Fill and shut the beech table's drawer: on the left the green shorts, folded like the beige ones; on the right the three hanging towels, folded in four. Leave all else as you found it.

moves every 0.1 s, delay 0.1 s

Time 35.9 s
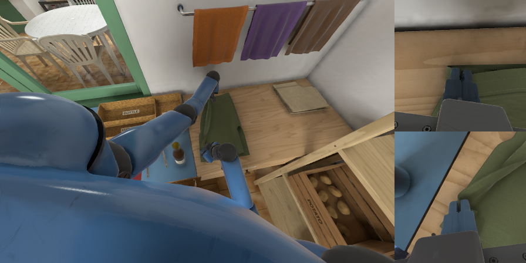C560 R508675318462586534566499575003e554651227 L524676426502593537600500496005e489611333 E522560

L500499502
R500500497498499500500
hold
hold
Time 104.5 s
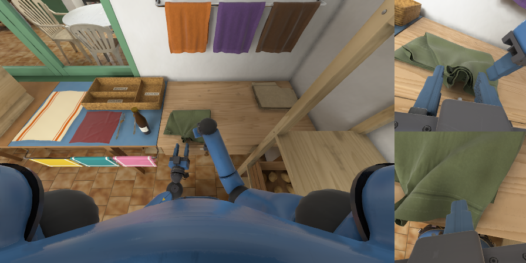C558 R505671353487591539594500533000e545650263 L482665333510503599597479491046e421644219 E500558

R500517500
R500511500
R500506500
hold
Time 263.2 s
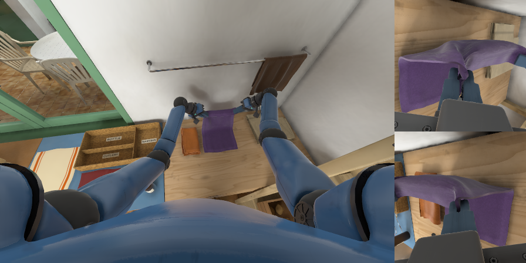C558 R564673397439578514578556528003e576617313 L517673390564573525576435497009e460634298 E500558

hold
R500503500499500500500 L500503501499500500500
R500507499497501500500 L500507501
R500511499496501500500 L499511501498501500500
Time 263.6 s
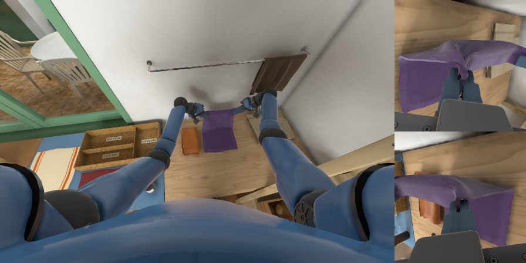C558 R564674397439578513578556527003e576617313 L517674390564573525576435497009e460634298 E500558

R501514498495501500500 L499514499497501500500
R502515495495501499500 L500515496497501500500
R502516491496501499500 L501516491497500500500
R502515485497500499500 L502515485497500501500
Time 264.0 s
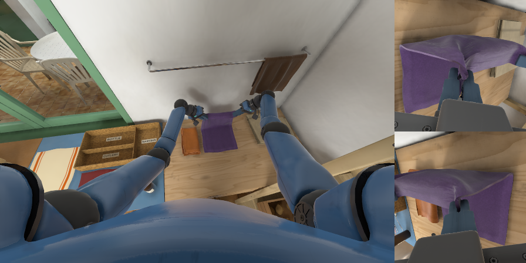C558 R564681395440579508579558522003e577612317 L517681389564574521576435499009e460633299 E500558

R503514479496500500500 L503514479497500501500
R503513477497500500500 L503513477497500501500
R503513477497500500500 L503513477497500501500
R502514479497501499500 L502514480497500502500
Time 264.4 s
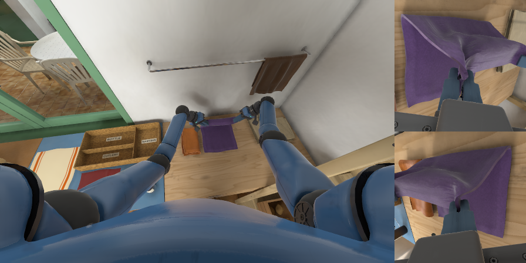C558 R566687386440580505579558520003e577619311 L518687380563576517577436502009e460637294 E500558

R502514482497501499500 L502515481498500503500
R502515482 L502515482498500503500
R503515482498500499500 L503514482498500502500
R503515482498500499500 L503514482498500502500
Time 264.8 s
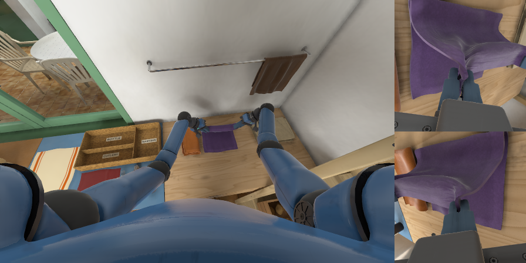C558 R567694378441581502580558517003e576626304 L520694372560579515579439505009e460640288 E500558

R502514482498500499500 L502515482498500503500
R502515482498500499500 L502515483499499503500
R502515484498500499500 L502516483500499503500
R502516484 L502516483500500502500
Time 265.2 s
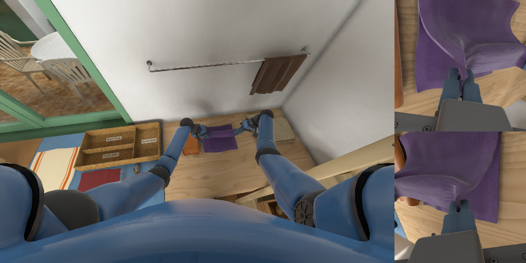C558 R568701370442582500581557516003e575631299 L521701364556581514582442506009e460643283 E500558

R502516484499501499500 L502516484499500502500
R502517484499501498500 L502516485499500503500
R503517485 L502516485
R502515486500500499500 L502515486500500502500
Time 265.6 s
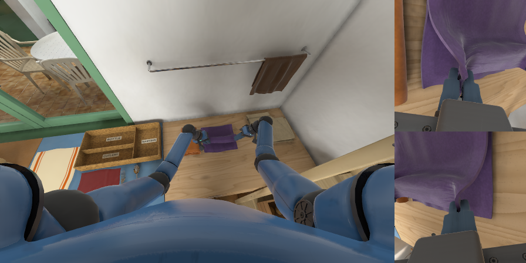C558 R568708363444583499582556515003e574635294 L522708357553584513584446507009e460645278 E500558

R501513488500500499500 L501514488
R501510492 L501510491
R501507494500500499500 L500507494
L500504497
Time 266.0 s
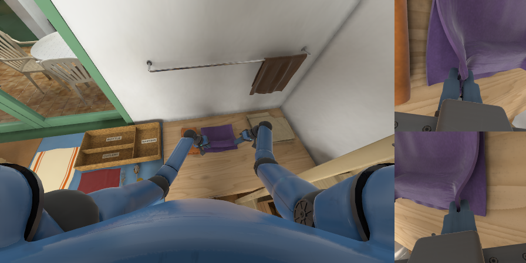C558 R569713359445583499582555515003e573638290 L522713353552584513584447507009e460646274 E500558

R500501499
L500499500500500501500
hold
hold
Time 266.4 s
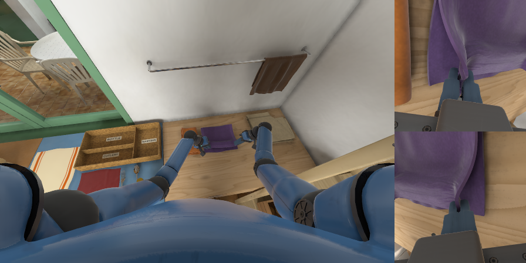C558 R569714358445584499583554515003e573638289 L522714352551585513585448507009e460647274 E500558

R500504497499501499500 L500504497499500499500
R500508494498501498500 L500509493498500499500
R500510493497500498500 L500510492498500500500
R501509494 L500509493498500500500
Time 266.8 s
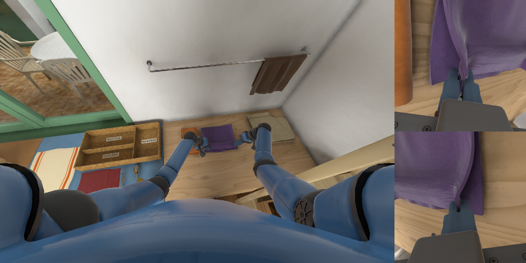C558 R569717357446584497583553514003e573638289 L522717350552585511584447508009e460647273 E500558

R501506496 L500506495
R500504498500500500510 L501503497500500500503
R500501499500500500509
L500500499
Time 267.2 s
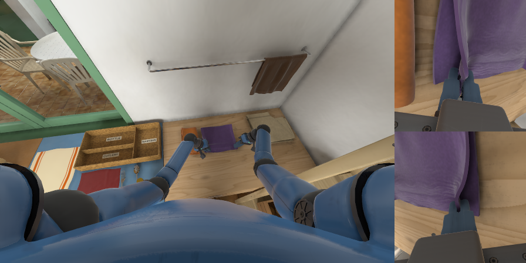C558 R569719355447585496584553514003e573638289 L522719348552585510584447509009e460647273 E500558

hold
hold
hold
R500500500500501500510 L500500500500500500510
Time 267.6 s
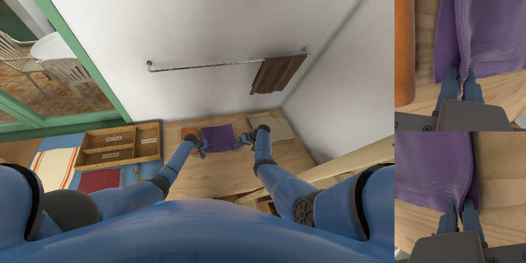C558 R569719355447585496584553513012e573638289 L522719348552585510584447509013e460647273 E500558

R499500500 L501499500
R498499499500500500512 L502498500
R496497499 L503498500
R496496499 L503497501
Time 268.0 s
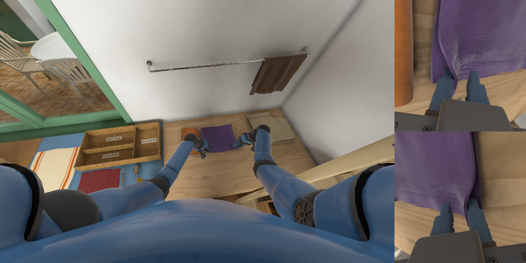C558 R569719355447585497584553513024e573639289 L523719348552585510584447509023e460647273 E500558

R499494499 L501494500
R502492500 L498491499
R506490501 L494490498
R509489501 L491489498
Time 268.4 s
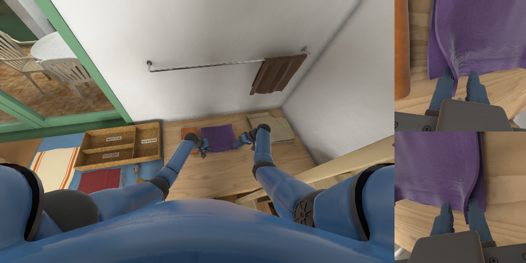C558 R569716355447585497584553513024e572640287 L523716348552585510584447509023e460647272 E500558

R512487501 L488488497
R514485501 L486486498
R516483501 L485483498
R515482501 L485482497
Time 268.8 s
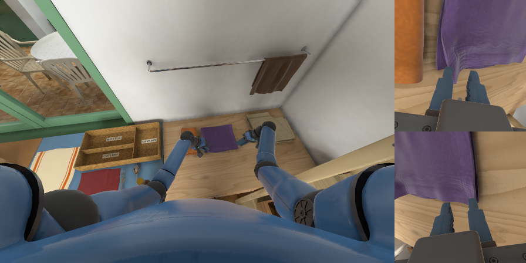C558 R575710356447585497584553513024e574639287 L517710348552585510584447509023e457648269 E500558

R512481501 L488481498
R507483500 L493483498
R503489500 L497489499
hold
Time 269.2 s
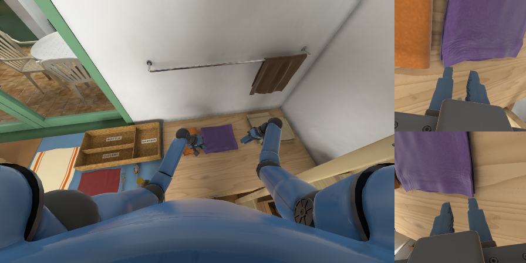C558 R579703356447585497584553513024e576639287 L513702347552585510584447509023e455649266 E500558

hold
hold
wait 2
R501500500501500499500 L500499504501500501503
R502500502503501499504 L501498508502499502506
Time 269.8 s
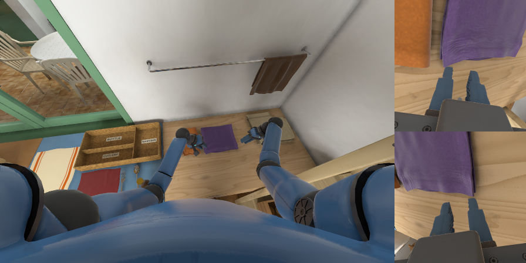C558 R579702356447585497584553513024e576639287 L513702347552585510584447509023e454649266 E500558

R502500503505501498500 L503497512503499503500
R502500503507502498508 L503496516504499504509
R503500504508502497500 L504495519504499504500
R503501503509503497503 L505495521505498505504
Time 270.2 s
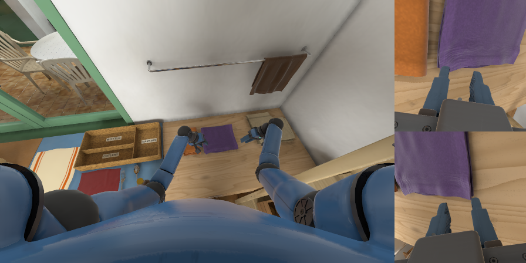C558 R580702357449586504585550515032e574641284 L514701352548586515587451508032e456648269 E500558

R502500504510503497500 L505496522506498506500
R501500503510503497504 L505496522506498506503
R501500503510503497500 L506497520506498506500
R501501502510502497503 L506498519506498505503
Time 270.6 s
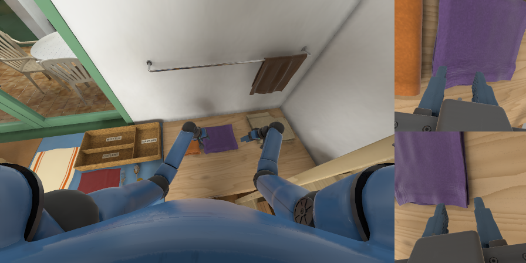C558 R581703359454587518588543518039e572644277 L516699362540589523590457506039e460646275 E500558

R501501502510502497500 L505498519506499505500
R500501502509502497500 L506499519506499505503
R499501501510501496500 L506500518506499505500
R498501500510501496505 L506500517506500505500
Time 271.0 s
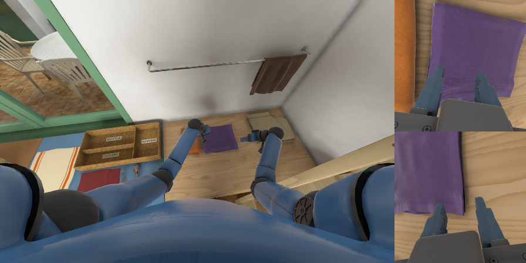C558 R581703360459585532591536521042e568647270 L519699370533589532593464505045e464643280 E500558

R497501498510501497500 L507500517506500505500
R496502497510500497500 L508500517506499505505
R495503497510500497500 L507501516506499505500
R495502497510501497504 L507502515506500505500
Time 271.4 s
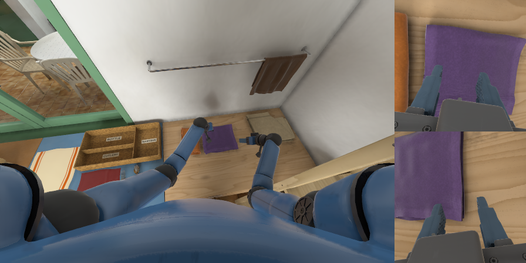C558 R580704359464581545593527525047e564650262 L522699378526588540596471502050e469640285 E500558

R495502496509501497500 L507502513505500505500
R495502496508500498500 L506502511504499504503
R496501497506500498500 L505501508504499503500
R497501498504501499500 L504501505503500502500
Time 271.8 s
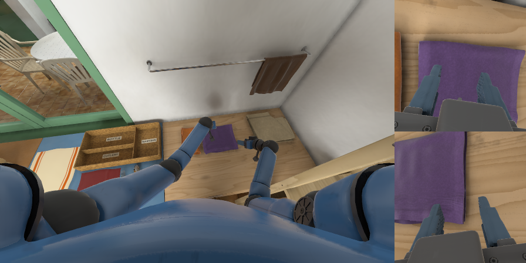C558 R578705358467577555594520527051e560651254 L525700383520587546597477501053e473636289 E500558

hold
L500500501
hold
hold
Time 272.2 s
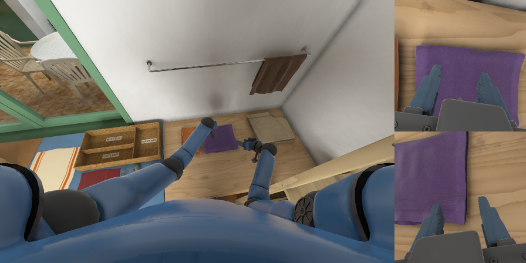C558 R577705357469574559594518528051e559652252 L526701385518586549598480501053e474635290 E500558

hold
R498500500500499499500 L498499500 B501500499
R495500501 L494500500500499500500 B501500496
R493500503500499500500 L491500500500498500500 B500500493
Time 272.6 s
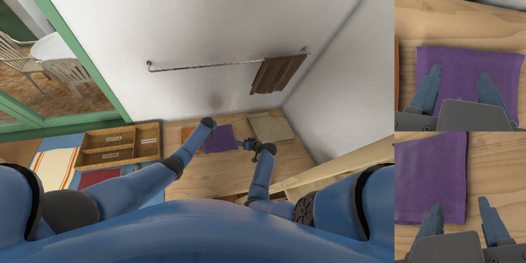C558 R577705358469574559594517528051e559652252 L526700386518585549598479501053e474635290 E500558

R491500505500498500500 L489500500500498500500 B500500491
R488499505500497500500 L486499501500498500500 B501499489
R485499505500497500500 L483499501500497500500 B501499486
R484500507500497501500 L481500501500497500500 B501499484
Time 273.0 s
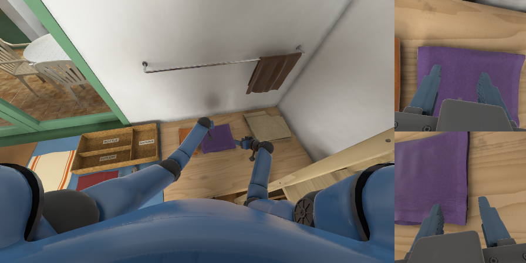C558 R573705359467574558594517531051e559652253 L521700386516585549598479503053e472637289 E500558

R482500507500497501500 L479501501500496500500 B501499482
R480499507500496500500 L477500500500496500500 B501498480
R479499508500495500500 L475500499500496500500 B501498479
R478499508501496500500 L475499499500496500500 B501498479
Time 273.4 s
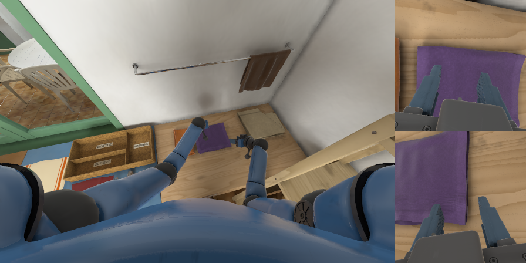C558 R565705362464574556592517536051e559651255 L512701386514586550597479509053e468640286 E500558

R477500507500496500500 L474500499500495500500 B501499478
R476500506500495500500 L473500499500495500500 B502499477
R476499506500495500500 L472500499500496501500 B502498477
R477500507500496500500 L474500498500496501500 B501498478
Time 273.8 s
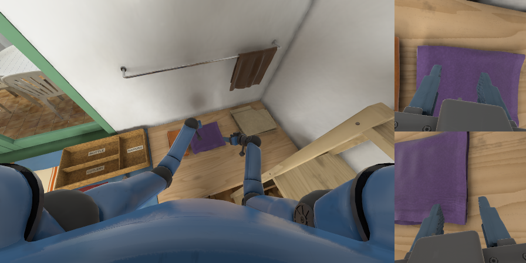C558 R553705366460574554589517543051e558651258 L498701386510586551596479516053e462642282 E500558

R478500506500496500500 L475500497500496500500 B501498479
R479499504500496500500 L477499497500496500500 B501499480
R480499504500496500500 L478499497500496500500 B501499481
R482500504500496500500 L480500497500496500500 B501499482
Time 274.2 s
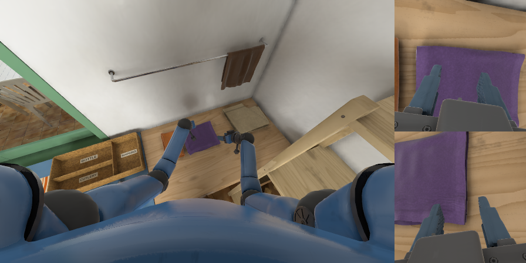C558 R543705369457574551586517548051e557651260 L488700385507586551595479522053e458645279 E500558

R484499503500497500500 L482500497500497500500 B501499484
R486500502500498501500 L485500498500497500500 B501499487
R489500501500498501500 L487500498 B501499489
R491499501500498500500 L491500498500499500500 B501499492
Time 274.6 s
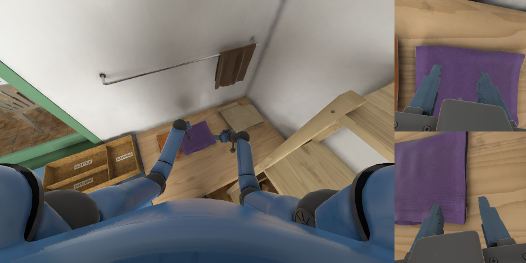C558 R537705370454574549584518552051e556650262 L480701384504586552594479527053e456646276 E500558

R494499501 L494500498500499500500 B500499494
L496500499
hold
hold
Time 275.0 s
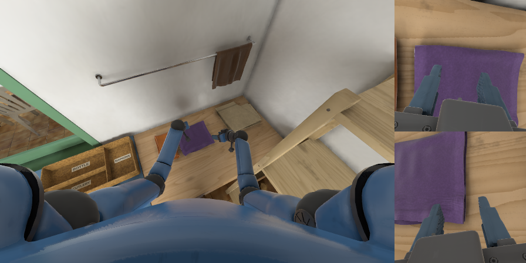C558 R535705370454574548583517553051e556650263 L478701383504586552594479528053e455646276 E500558

R499500500
hold
hold
hold
hold
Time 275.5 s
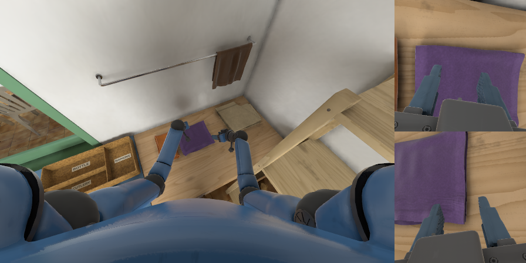C558 R535705370454574548583517553051e556650263 L478701383504586552594479528053e455646276 E500558

hold
hold
R500499500e500505499 L500499500e500505500
Re500509499 Le500509500
Re500510499 Le500510500
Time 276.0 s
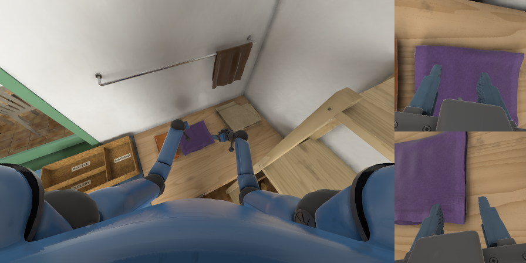C558 R535704370454574548583517553051e556649263 L478699383504586552594479528053e455646276 E500558

Re500510499 Le500510500
Re500512499 Le500512500
Re500514499 Le500514500
Re500515499 Le500515501
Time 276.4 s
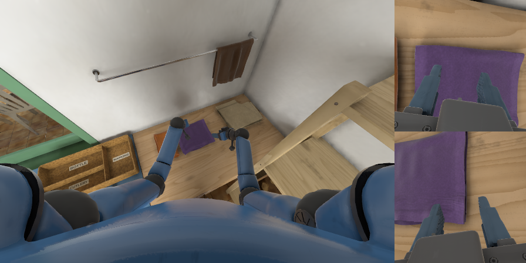C558 R535699370454574548583517553051e556649263 L478694383504586552594479528053e455646276 E500558

Re500516500 L500499500e500516501
Re500517500 Le500517502
Re500519501 Le501518502
Re500520501 Le501519503
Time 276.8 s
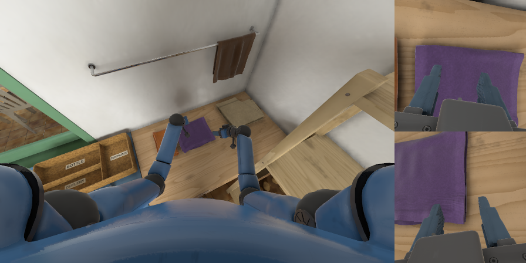C558 R535691370454574548583517553051e556649262 L478687383504586552594479528053e455645276 E500558

R500499500e500520502 Le501519504
Re500520503 Le501519504
Re500520503 Le501519505
Re500520504 Le501519505
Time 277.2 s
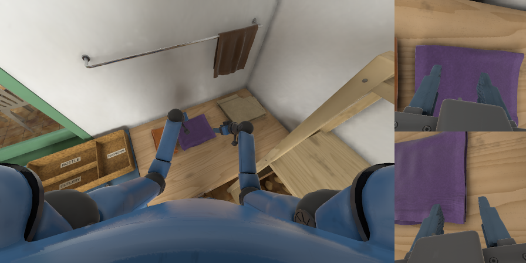C558 R535682370454574548583517553051e556649263 L478678383504586552594479528053e455645277 E500558

Re500520504 Le501518506
Re500519505 Le501518506
Re500519505 Le502517506
Re500519506 Le502517507
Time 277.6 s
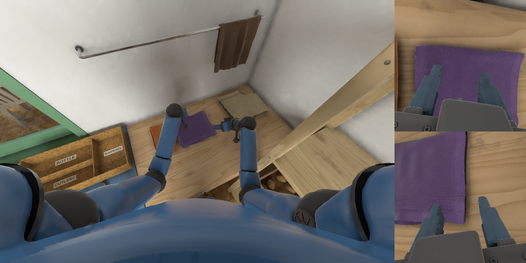C558 R535673370454574548583517553051e556649265 L478669383504586552594479528053e456644280 E500558

Re500519506 Le502517507
Re500518507 Le502517507
Re500518507 Le502516508
Re500518508 Le502516508
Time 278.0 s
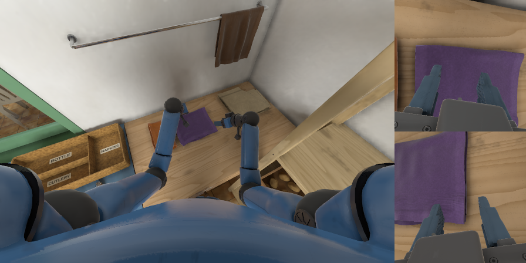C558 R535664370454574548583517553051e556648267 L478660383504586552594479528053e457642282 E500558

Re501518508 Le502516508
Re501518509 Le502516509
Re501518509 L500500500e502516509
Re501516508 Le502514508
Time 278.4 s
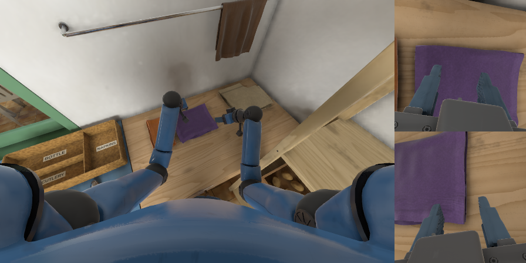C558 R535655370454574548583517553051e557647271 L478650383504586552594479527053e458640286 E500558

Re500512507 Le502511507
R500500500e500509506 Le501508506
Re500508504 Le501507504
Re500507504 Le501506504
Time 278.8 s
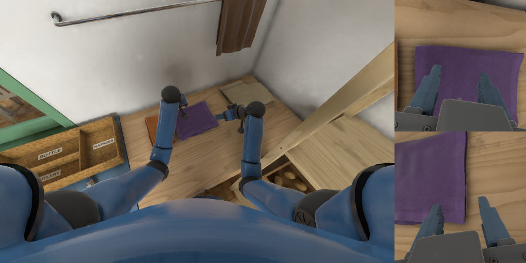C558 R535649370454574548583517553051e557647274 L478644383504586552594479528053e459639289 E500558

L500501500
Re500503502 Le500503502
hold
hold
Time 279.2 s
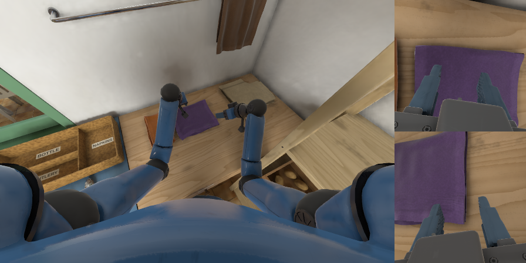C558 R535646370454574548583517553051e557646275 L478642383504586552594479528053e459639290 E500558

hold
hold
R499501500 L503500502500500501500
L506500505500500502500
L510501508499500503500
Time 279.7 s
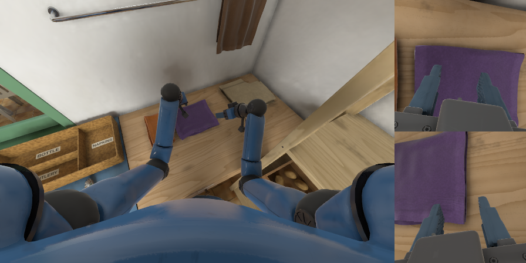C558 R535646371454574548583517553051e557647275 L478642384503586552594480528053e459639291 E500558

R499501500501500500500 L513501510499500503500
R499502500 L516501512499500504500
R498502500 L518502514498500505500
R498502500501500500500 L519503514498500505500
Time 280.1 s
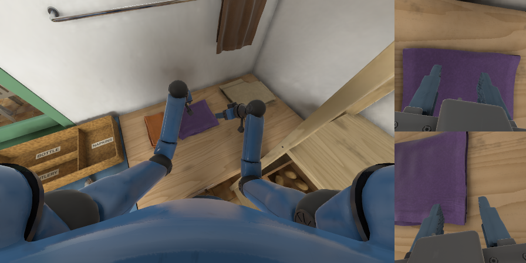C558 R534647371454574549583517553051e557647275 L484643388499587550595485528053e463636295 E500558

R498503501 L518504513499500505500
R498504501 L518505512499500505500
R498504500501500500500 L518505512499500505500
R498504500 L517506511499500505500
